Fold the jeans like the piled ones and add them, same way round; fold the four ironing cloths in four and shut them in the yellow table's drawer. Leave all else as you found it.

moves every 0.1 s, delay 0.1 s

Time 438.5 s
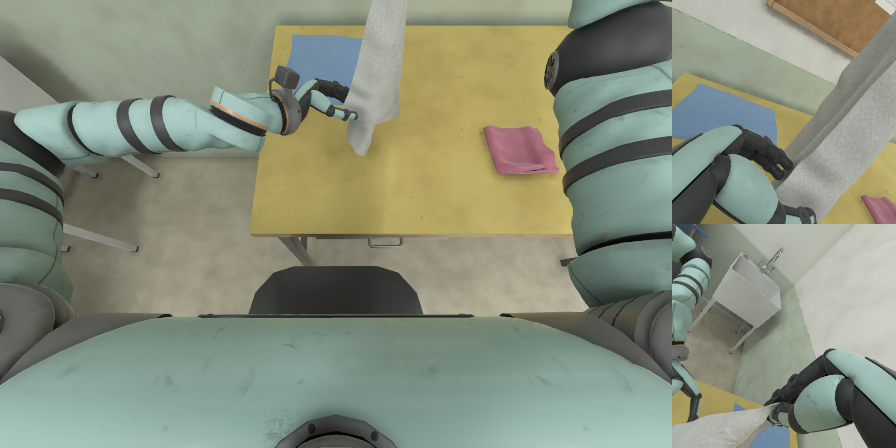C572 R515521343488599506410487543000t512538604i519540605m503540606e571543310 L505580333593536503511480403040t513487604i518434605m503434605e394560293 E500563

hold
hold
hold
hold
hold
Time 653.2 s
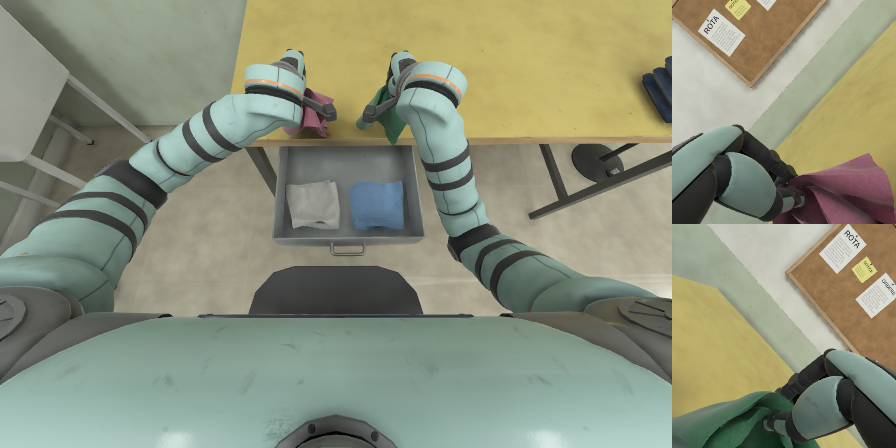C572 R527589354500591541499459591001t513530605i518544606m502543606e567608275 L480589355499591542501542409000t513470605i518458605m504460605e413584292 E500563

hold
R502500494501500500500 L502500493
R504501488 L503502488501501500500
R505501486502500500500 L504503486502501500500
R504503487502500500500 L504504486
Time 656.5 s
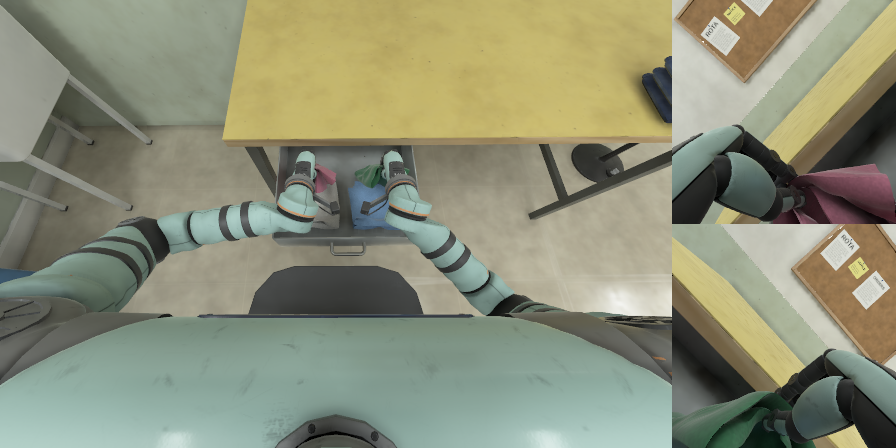C572 R530628332500586550500450586001t513530605i518544606m502543606e584616239 L482628332500586550500550414000t513470605i518458605m504460605e409601273 E500563

R499506488498500500500 L500506487498500500500
R500507488497500500500 L500507488497500500500
R500506488496500500500 L500507489496500500500e499501497
R500506489497500500500 L500506490496500500500
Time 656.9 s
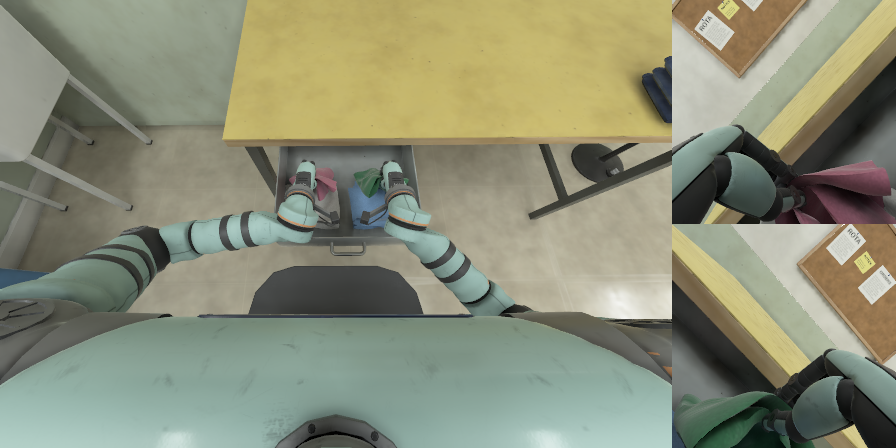C572 R530632326500588547500453588001t513530605i518544606m502543606e584616235 L482632326500588547500547412000t513470605i518458605m504460605e408604269 E500563

R500503494498500500500 L500503494
R500500498 L500500497
hold
hold
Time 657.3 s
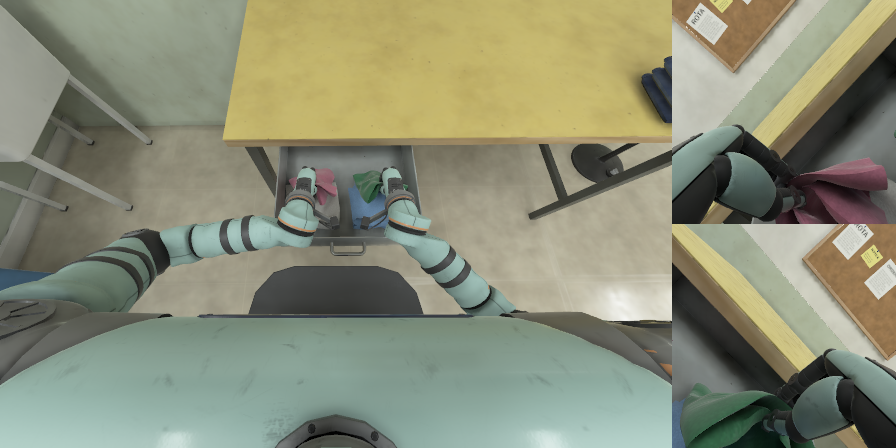C572 R530634324500590544500456590001t513530605i518544606m502543606e584616233 L482634324500590544500544410000t513470605i518458605m504460605e408604268 E500563

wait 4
R500502494499500500500 L500501495499500500500
R500505490498500500500 L500504490498500500500
R500506488497500500500e503499495 L500505487497500500500
R500506488496500500500 L500505487496500500500
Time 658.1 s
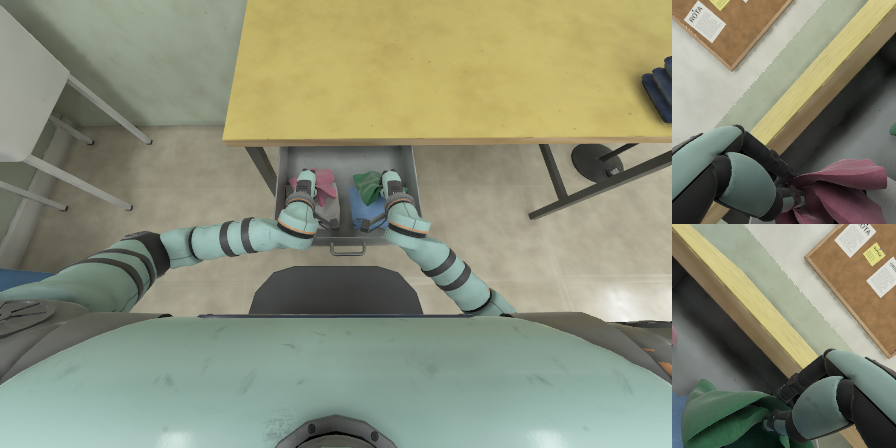C572 R530635322500591542500458591001t513530605i518544606m502543606e584616231 L482635322500591542500542409000t513470605i518458605m504460605e408605267 E500563

R500507488495500500500 L500506488495500500500
R500508487495500500500 L499507488495500500500
R500508488494500500500 L499507488494500501500
R499508489493500500500 L500506489493500501500e500501498
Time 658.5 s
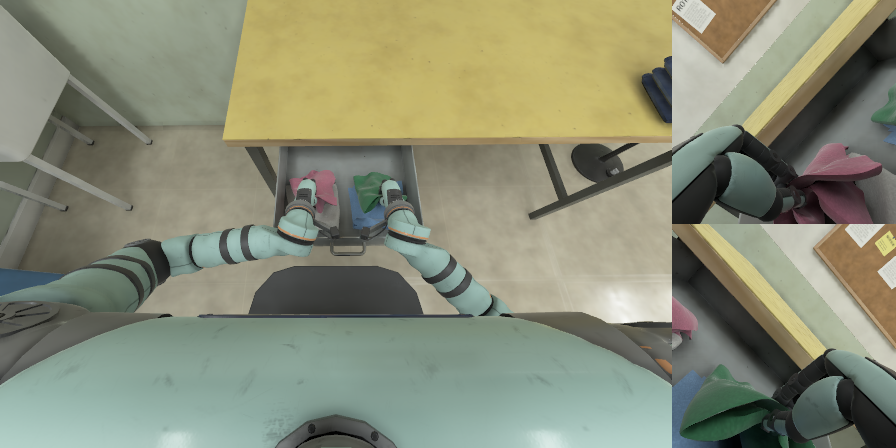C572 R530639316500593536500464593001t513530605i518544606m502543606e585616228 L482639316501593536500536407000t513470605i518458605m504460605e408607264 E500563

R500507489493500500500 L500506490493500500500
R500507490493500500500 L500506490493500500500
R500508491493500500500 L500506491493500500500
R500508492493500500500 L500506492493500500500
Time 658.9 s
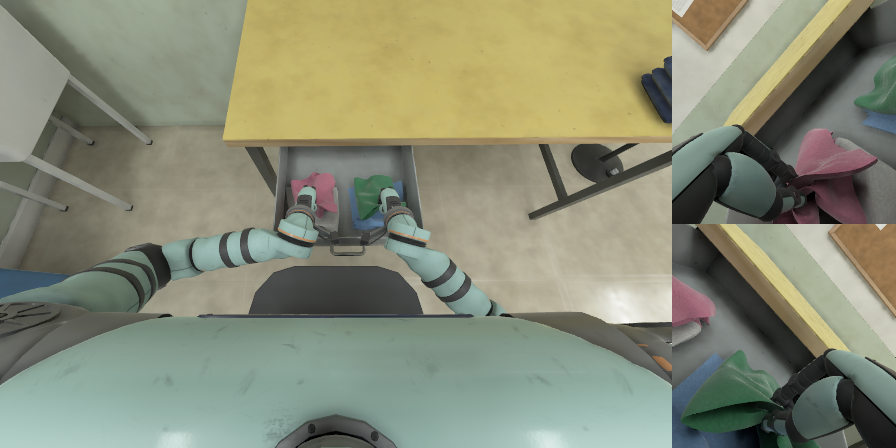C572 R530643312500597526500474597001t513530605i518544606m502543606e583616226 L482642312500597526500526403000t513471605i518458605m504460605e408608262 E500563

R500508493493500500500 L500507493493500500500
R500509494494500500500 L500507493494500500500
R500509495494500500500 L500507494494500500500
R500508495494500500500 L500506495494500500500
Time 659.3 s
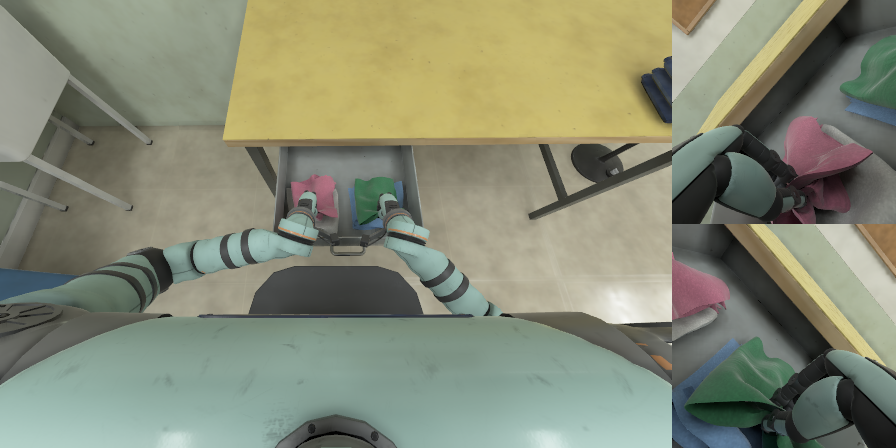C572 R530648308500599516500484599001t513530605i518544606m503543606e582617225 L482646308500599516500516401000t513471605i518458605m504460605e409609261 E500563

R500504497 L500503497
hold
R500499499
hold
hold
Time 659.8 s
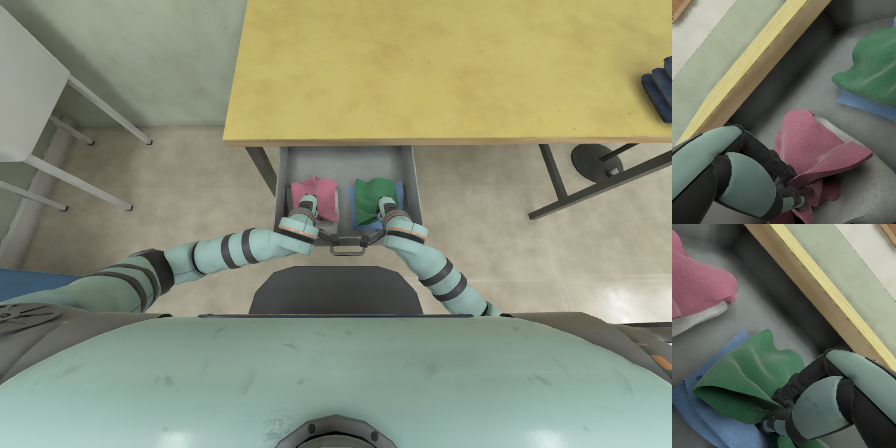C572 R530651307500599510500490599001t513529605i518543606m503543606e581617225 L482648307500599510500510401000t513471605i518458605m504460605e409609260 E500563

hold
hold
L500500500
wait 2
L500498499
hold
R500499498499500500500t504533483i497479489m502490494
R500500497498500500500t502514494i499496497m501503498e501500504
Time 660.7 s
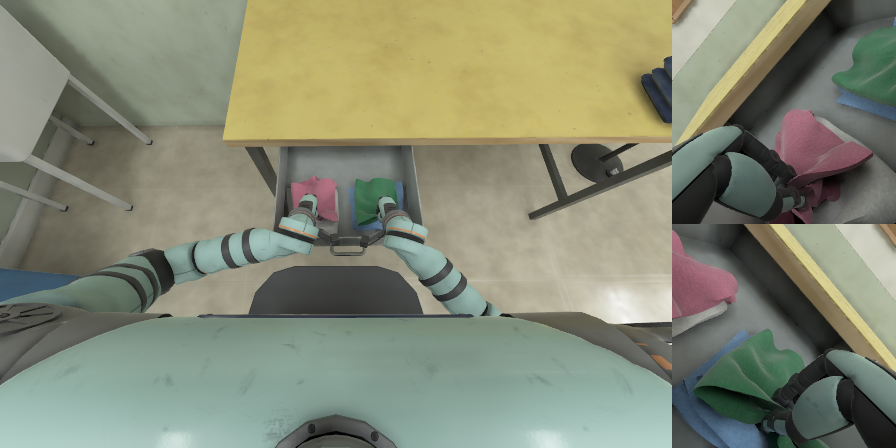C572 R530651307500599511500489599001t513529605i518543606m503543606e581617225 L482648307500599510500510401000t513471605i518458605m504460605e409609260 E500563

R500501497497500500500t500490499i500516500m500518500
R500500497497500500500t500481500i499521500m499521500
R500500497498500500500t500478500i499520499m499518500
R500501497499500500500t500486500i500514499m500511499
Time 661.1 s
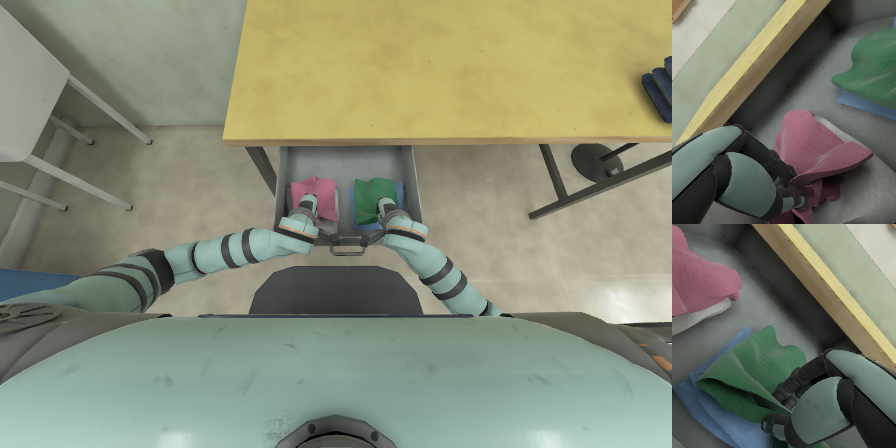C572 R530651306500600507500493600018t513525604i518554606m503556606e581617226 L482648307500599510500510401000t513471605i518458605m504460605e409609260 E500563

R500501496498500500500t500495499i500506499
R500500496i500502500m500502500
R500500497499500500500t500501500
R500499496
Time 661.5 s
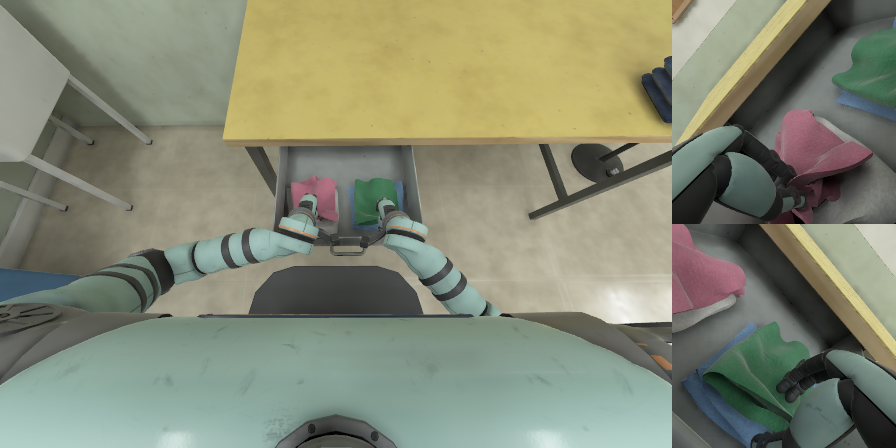C572 R530652305500600504500496600043t513511604i518567605m503567605e581617225 L482648307500599510500510401000t513471605i518458605m504460605e409609260 E500563

R500499496
R500499496
R500499496
R500499496
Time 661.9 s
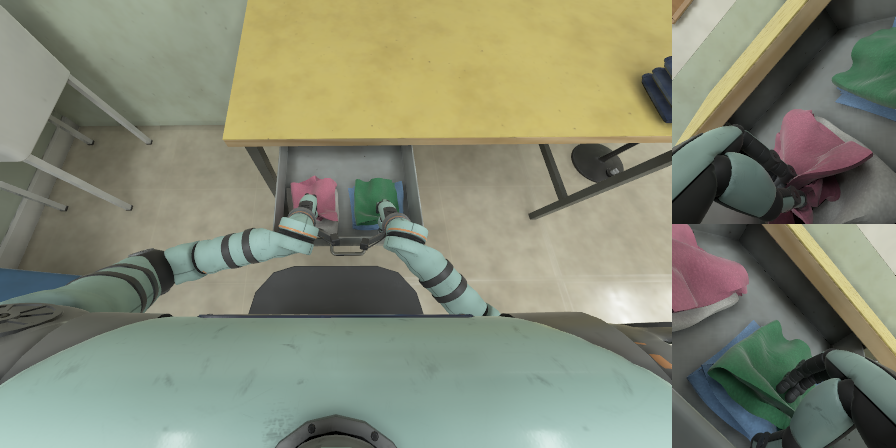C572 R530652303500600504500496600042t513512604i517567605m503567605e581617224 L482648307500599510500510401000t513471605i518458605m504460605e409609260 E500563

R500499497
R500499497
hold
hold
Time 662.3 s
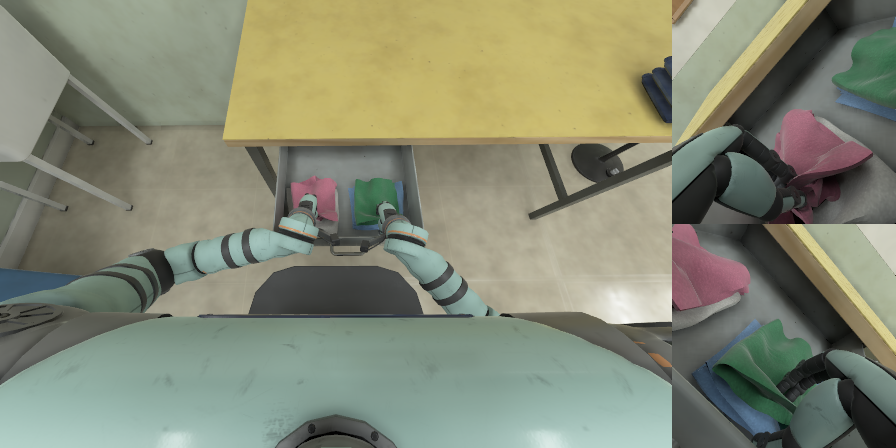C572 R530653302500600504500496600042t513512604i517567605m503567605e581617223 L482648307500599510500510401000t513471605i518458605m504460605e409609260 E500563

hold
hold
R500489499
R500480499
R500476499
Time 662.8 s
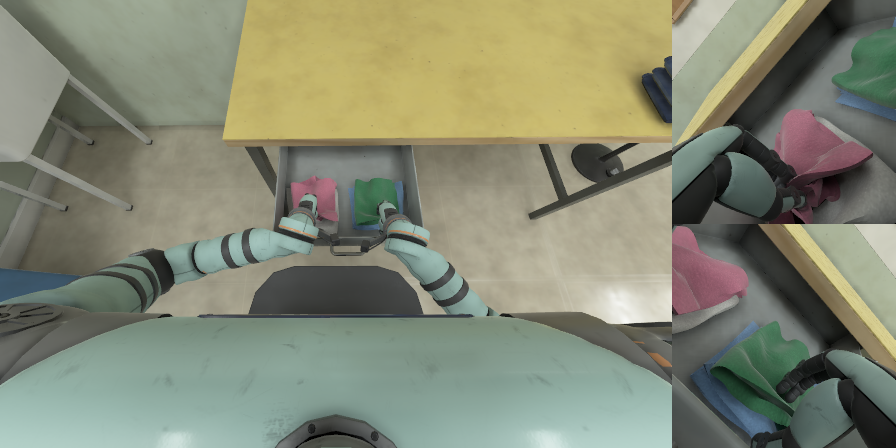C572 R530650302500600504500496600042t513512604i517567605m503567605e581617223 L482648307500599510500510401000t513471605i518458605m504460605e409609260 E500563

R500474500
R503473502e494502505
R506472505501500500500e496502508
R509472507e496502508
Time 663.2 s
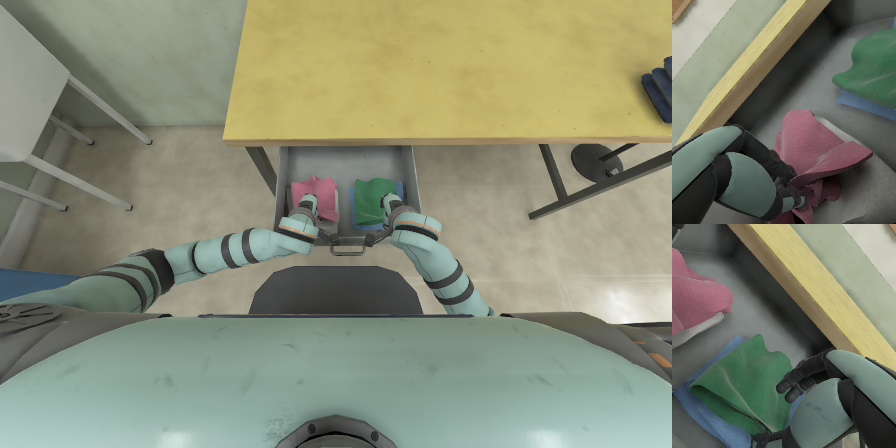C572 R531638303500600504500496600042t513512604i517567605m503567605e578618223 L482648307500599510500510401000t513471605i518458605m504460605e409609260 E500563

R513473508501500500500e497502509
R517475509
R520477509501500499500
R522479509
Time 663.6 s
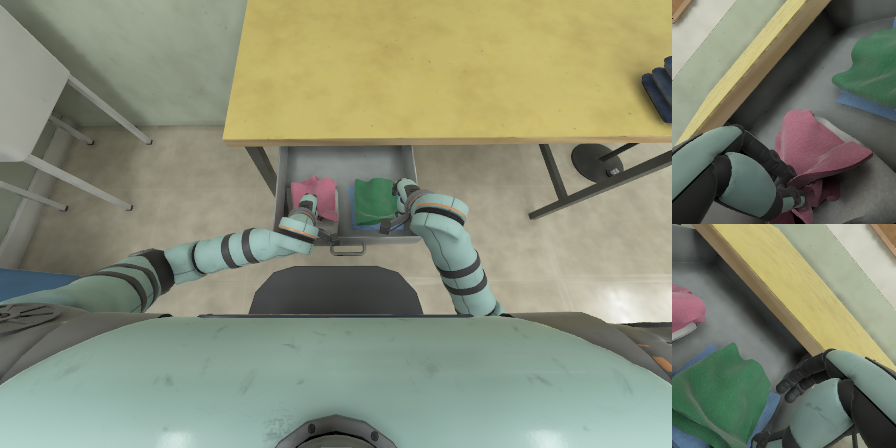C572 R538627307500600505500495600042t513512604i517567605m503567605e576619227 L482648307500599510500510401000t513471605i518458605m504460605e409609260 E500563

R523482508501500500500
R524485508
R525487508501500499500
R525489507e516495506
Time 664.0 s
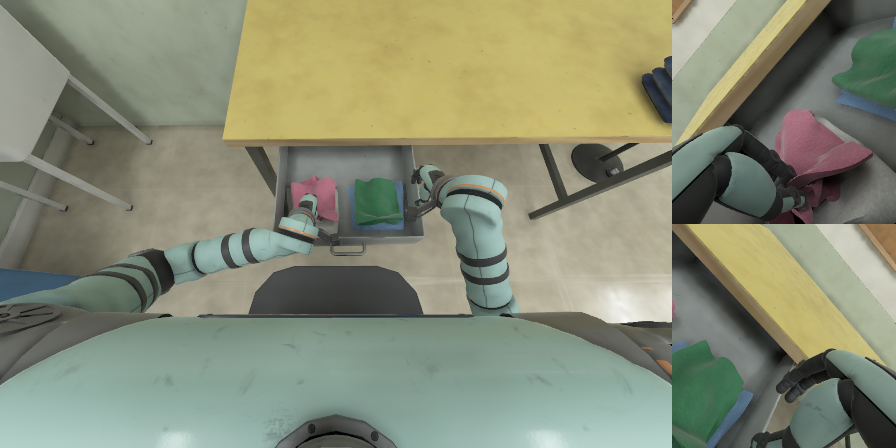C572 R548620311500600506499494600042t513512604i517567605m503567605e579618231 L482648307500599510500510401000t513471605i518458605m504460605e409609260 E500563

R523492506e517494504
R522494505e515495502
R519495505501501500500
R511497503
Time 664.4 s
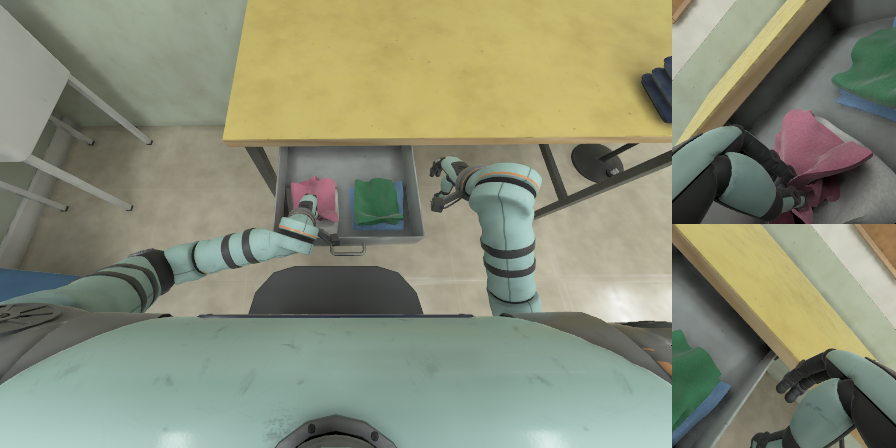C572 R558617314500600507500493600042t513512604i517567605m503567605e585616233 L482648307500599510500510401000t513471605i518458605m504460605e409609260 E500563

R503498500
hold
hold
hold
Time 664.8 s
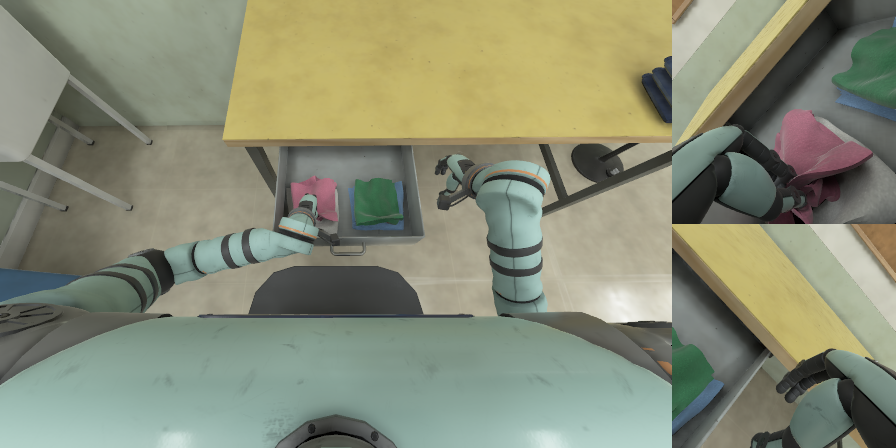C572 R560617315500600507500493600042t513512604i517567605m503567605e587615233 L482648307500599510500510401000t513471605i518458605m504460605e409609260 E500563

L500496500499500497500
L500493501499501495500e492494505
L500492502498501494500e491493507
L500492502498500493500
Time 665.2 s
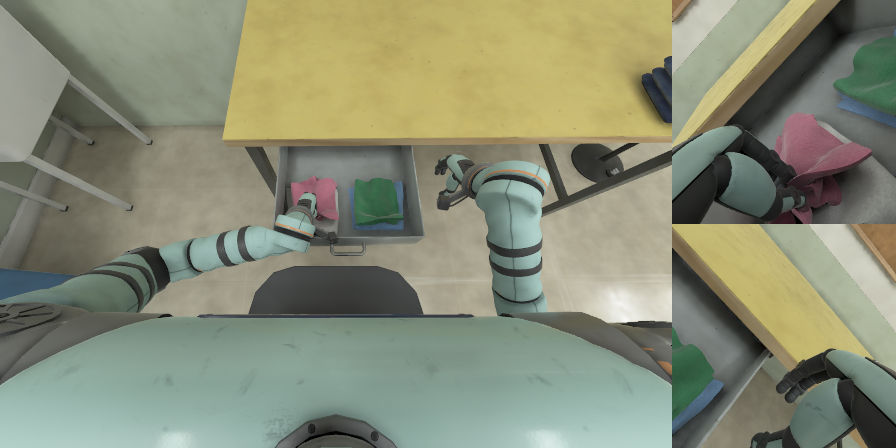C572 R560617315500600507500493600042t513512604i517567605m503567605e587615233 L482647308505599509500509400000t513471605i518458605m504460605e408608261 E500563

L500491502498500492500
L501491503498501492500
L502491504498501492500
L502491504497501492500
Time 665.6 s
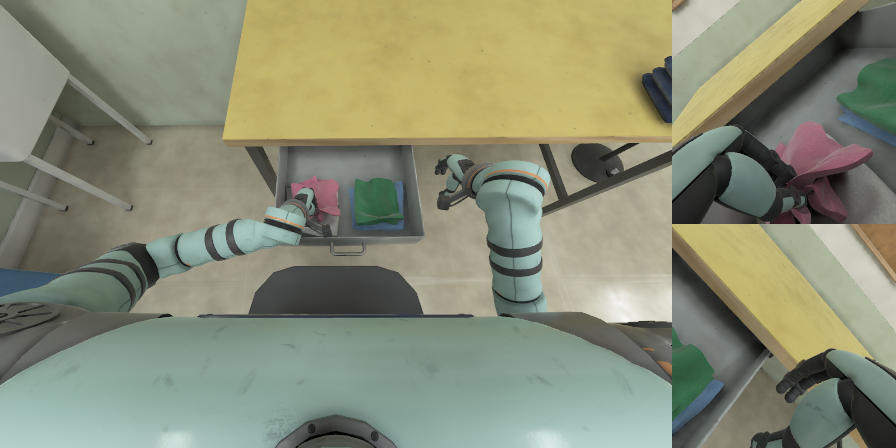C572 R560617314500600507500493600042t513512604i517567605m503567605e587615233 L483643309517598506500506400000t513471605i518458605m504460605e404605262 E500563

L503492503497500492500
L504492503498500492500
L504492504499500492500
L504493504499500492500e495494505
